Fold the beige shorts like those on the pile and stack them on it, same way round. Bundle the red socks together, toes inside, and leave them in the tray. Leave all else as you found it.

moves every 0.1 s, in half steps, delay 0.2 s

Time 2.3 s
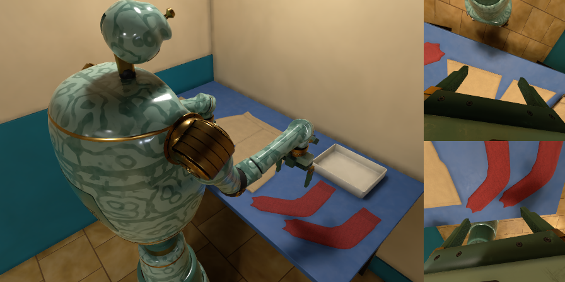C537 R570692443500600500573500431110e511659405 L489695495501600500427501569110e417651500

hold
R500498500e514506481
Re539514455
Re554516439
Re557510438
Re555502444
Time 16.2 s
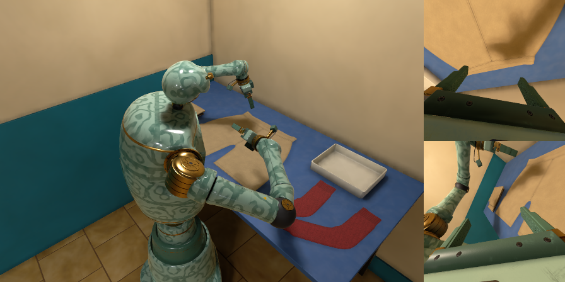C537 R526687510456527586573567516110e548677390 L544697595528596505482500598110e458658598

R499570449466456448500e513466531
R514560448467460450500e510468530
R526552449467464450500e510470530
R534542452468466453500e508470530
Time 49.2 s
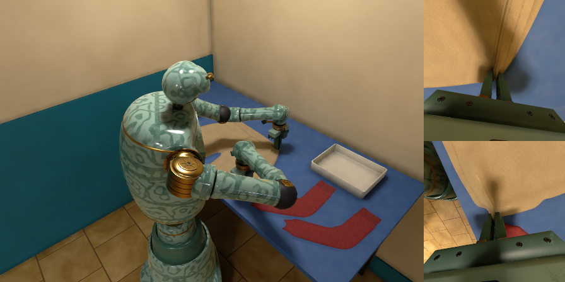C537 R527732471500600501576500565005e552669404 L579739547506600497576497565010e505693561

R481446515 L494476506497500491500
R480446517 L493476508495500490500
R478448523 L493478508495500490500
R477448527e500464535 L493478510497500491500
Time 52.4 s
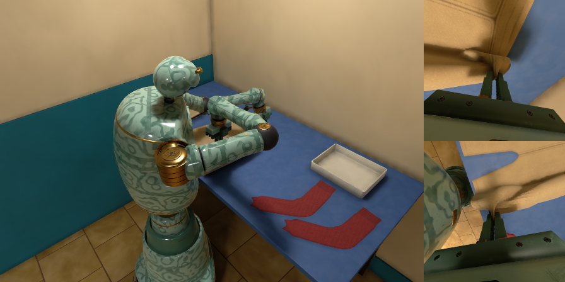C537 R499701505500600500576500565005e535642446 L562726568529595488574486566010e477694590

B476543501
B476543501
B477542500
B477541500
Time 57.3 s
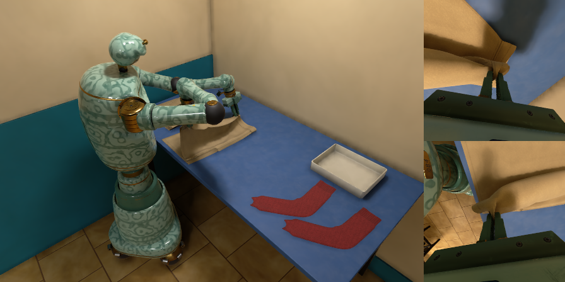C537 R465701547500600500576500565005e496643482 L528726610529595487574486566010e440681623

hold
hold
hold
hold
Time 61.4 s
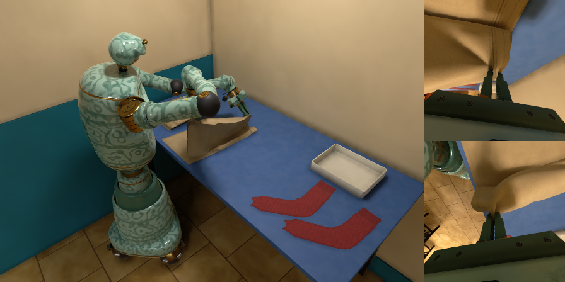C537 R478686534510599488576500565005e492629471 L543716593555576465570481569010e441683618

R501530496499498498500 L500526500497500497500
R498530499499500498500e506526506 L494524505496500499500
R492528506497500497500 L491524510496500501500
R487526515 L487524515495502503500
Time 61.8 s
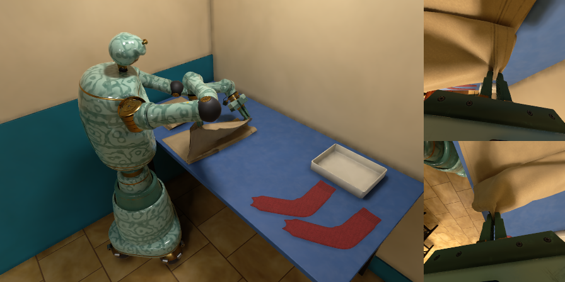C537 R479692533511598487576500565005e493634471 L543722592556574463570481569010e440684617

R481524521 L484522518
R476522524498500499500 L481518521496502501500
R473518525 L478514523496502501500
R473514527 L478512525
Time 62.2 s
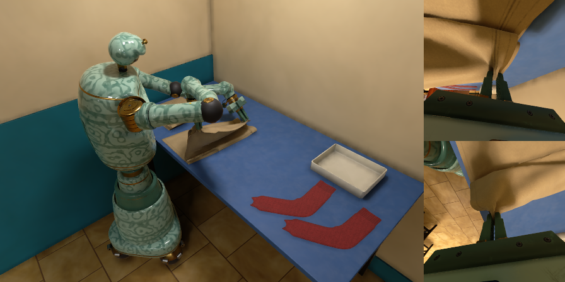C537 R477697535512598485576500565005e495636476 L541726595555574461571484569010e438686618

R473512525501500498500 L478512523498500501500
R477510522 L482506518498502501500
R485504514 L488504511
R494500505
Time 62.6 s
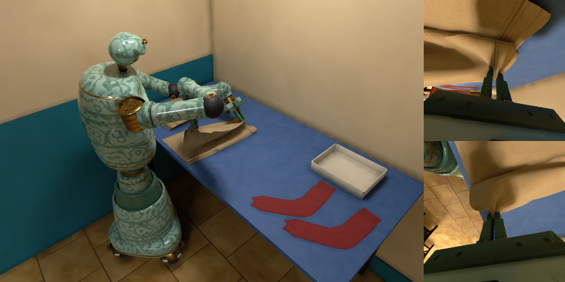C537 R472701541513598484576500565005e496636485 L537729600554573458572486568010e435690622

hold
hold
hold
L500498500
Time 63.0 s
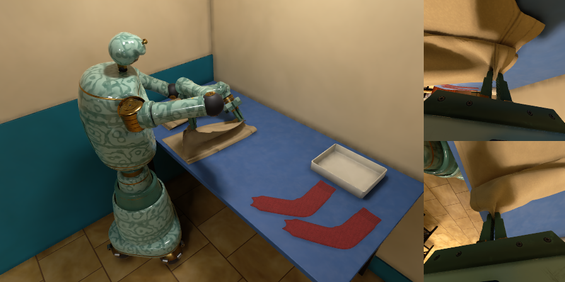C537 R470702542514598485576500565005e496637488 L536730601553573457572487568010e434691623

hold
hold
hold
R491502510496500499500
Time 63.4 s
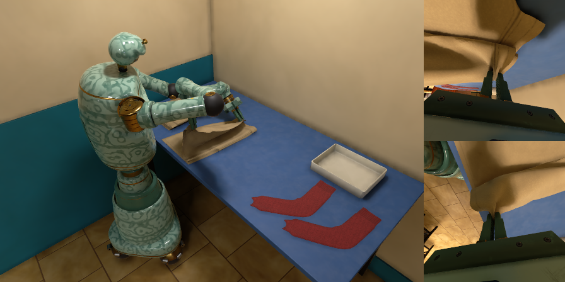C537 R470702542514598484576500565005e496637488 L536730601553573457572487568010e434691623

R482506519495500496500
R472510529495500494500 L499500502498500501500
R469512532495500494500
R467516534493500496500 L498500501499500502500
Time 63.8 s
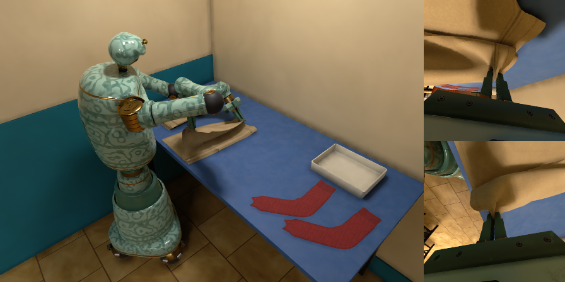C537 R468703545515597482576500565005e495635496 L536730601553573457572487568010e434690623

R466520536493500496500e486508573 L498500501499500502500
R464524537494498494500e481512576 L498500501
R466526536492498491500e477512576 L499502502499500502500
R467528534492500491500 L498500501499500502500
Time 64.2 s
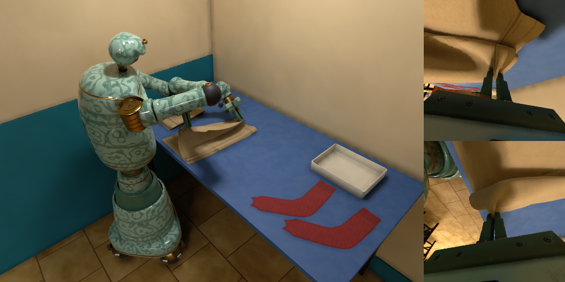C537 R461707552519595477576501565005e492636511 L536730602552573456573489568010e434690623

R467532532492500493500 L498500501498502501500
R470534529494500494500 L498500499498502501500
R476532524494500494500 L500500500
R480528519495500494500
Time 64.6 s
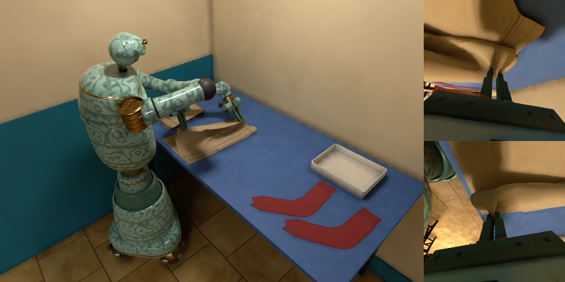C537 R455712559524593471576501565005e487638523 L535730602551574455573490568010e435690623

R483524516497498497500 L499498502499500502500
R489514509
R495504503500500500500
L501500498
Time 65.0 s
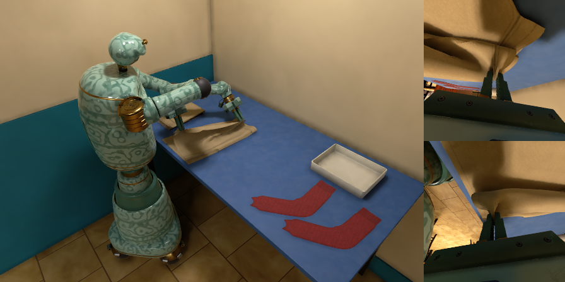C537 R451719563527591468576500565005e482642533 L535731602550574454574492567010e435689623

hold
hold
R501498498500500500540 L500500500500498500540
R501500498500500500540 L500498500500498500540
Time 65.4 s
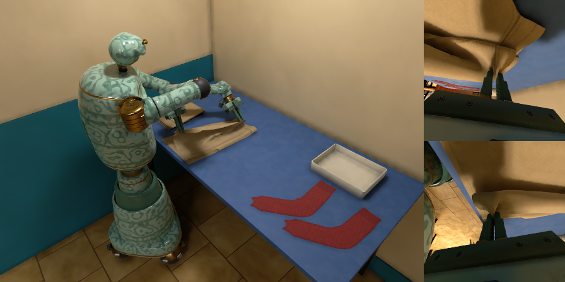C537 R450719564527591468576500565005e481642534 L535731602549574454574492567010e436688623

R498500499500500500540 L498498499500500500540
R498500499500500500540 L498500499501500498514
R498498499500500500540
R500498500500500500535 L500500500500500500500
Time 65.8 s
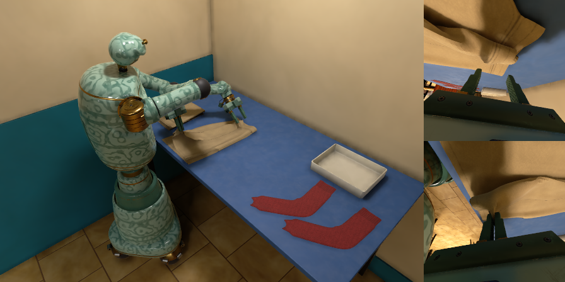C537 R450719564527591467576500565010e481642533 L535731602549574454574492567060e435689623

L500498500
hold
hold
hold
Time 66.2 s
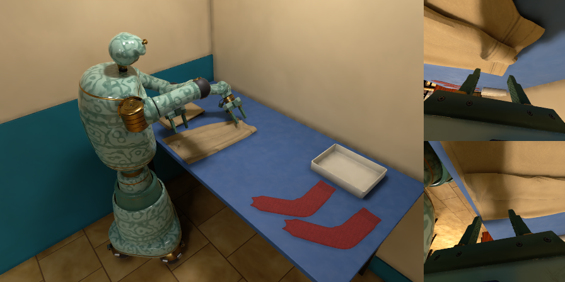C537 R451719564527591467576500565060e481642533 L535731602550574454573492567060e435689623

R498498501 L498496501
R492488506503500503500 L494484505503500503500
R488478513505500504500 L491472508506500506500
R485470516506500506500 L488462511510500507500
R485466516508500507500 L486458512512500510500
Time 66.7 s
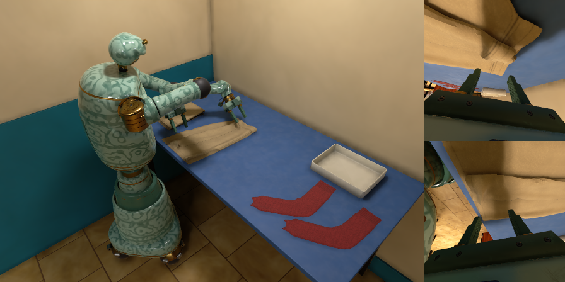C537 R450718565526591469576501565060e481642533 L535729603549575456573492567060e435689624

R487462515512500508500 L485454514512500510500
R492460512512500510500e513490479 L485452514513500512500
R495458509513500512500 L483454514516500515500
R500456506515500513500 L483452514518500516500
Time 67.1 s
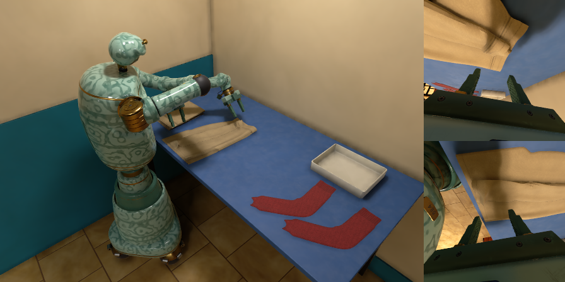C537 R447709568521595476576500565060e483637531 L531719606543583463574491567060e436685627

R505456504515500513500 L483454514518498516500
R508458502515500513500 L483454514518498516500
R510460501515500513500 L484458512518500516500
R513462498515500513500 L484462510516500515500
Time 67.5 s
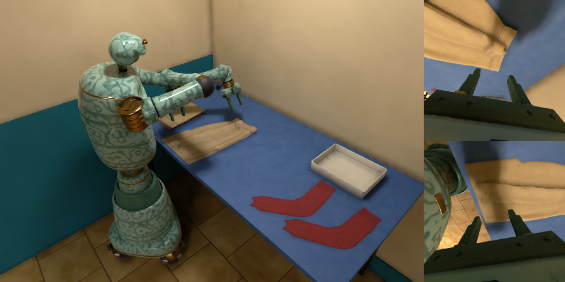C537 R447701569513598485576500565060e486636525 L528711609535590474574491567060e438680628

R516466495513500512500 L486466506514500515500
R519470493510500509500 L486470506513500512500
R517474493508502509500e514506462 L488476507512500510500
R514478494508502507500e513510464 L490482505510500509500
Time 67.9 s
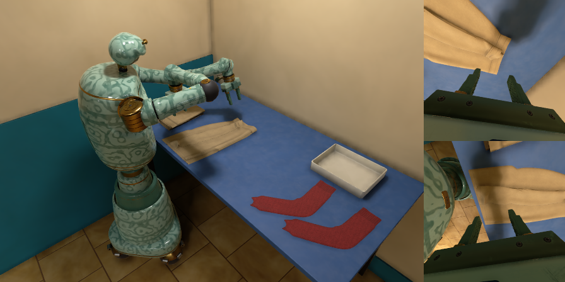C537 R451693569503600496576500566060e491635512 L525703611524596486575491566060e442671627

R510488495505500504500 L495490503
hold
hold
R498498501
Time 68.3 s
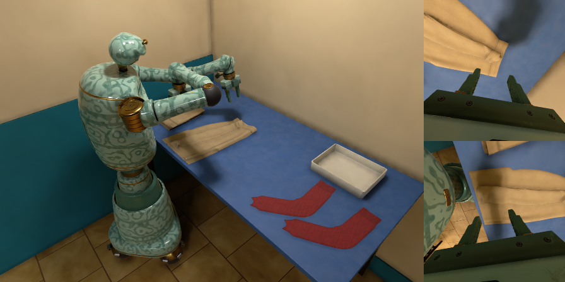C537 R453690567500600500576500565060e493637507 L524700612520597490575491565060e444668626

hold
R501502498500500500540 L499500496500500500540
R504514493500504500540 L500508485498500499540
R510526486500506500532 L501518475496502499539
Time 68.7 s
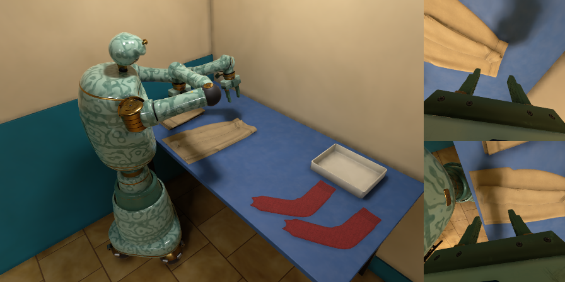C537 R453690568500600500576500565078e493637507 L524700612520597490575491565071e444668625

R516536482500508500500 L502526467496504499500
R518542481500508500500 L501530463494504498500
R519548479500510500500 L502534461494506498500
R519554479500512500500 L502538459492506498500
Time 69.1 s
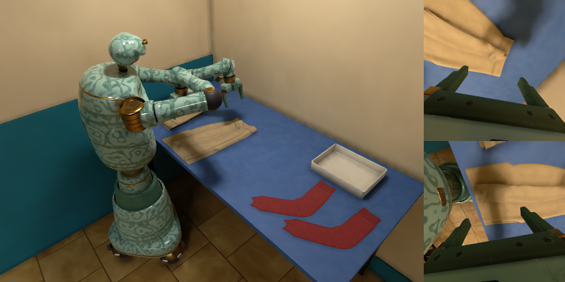C537 R456698564500600500579500561110e495642503 L524706605521597486576493564110e444671623

R519558479500512500500e504550472 L503542457493506496500
R519562479500512500500e502554471 L501548456492506498500
R517564480501514498500e500554473 L500548460492506498500
R514566483501514498500 L499550462492506498500
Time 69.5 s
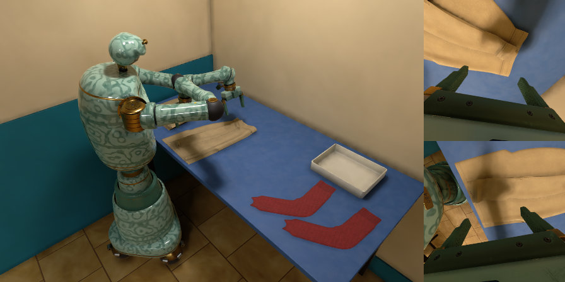C537 R461710560499600500584501554110e496652497 L525715597522596481579494561110e443676619

R510566486500512500500 L498552466493506496500
R509566490500512500500 L497552468494506498500
R507562492 L497552474496502499500
R504558493 L498548479
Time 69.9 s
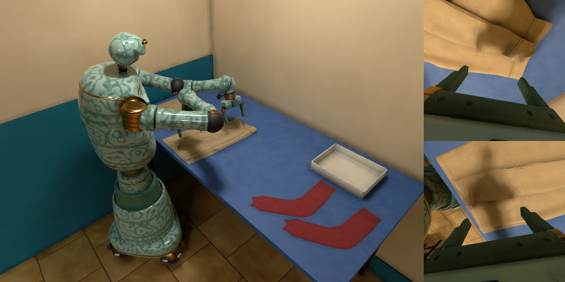C537 R464724557500600500589500546110e495662493 L525726589522594475582496558110e442681616

R502554494 L497546482
R501550496 L498542485
R501542498 L497538489
R499534498 L496530493
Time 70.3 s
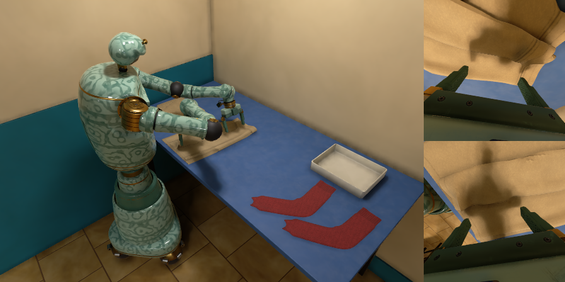C537 R465736556500600500589500545110e493671491 L525736585522594474582497558110e441684612

R498520499 L497516495
R500506500
hold
R500498500500502500500
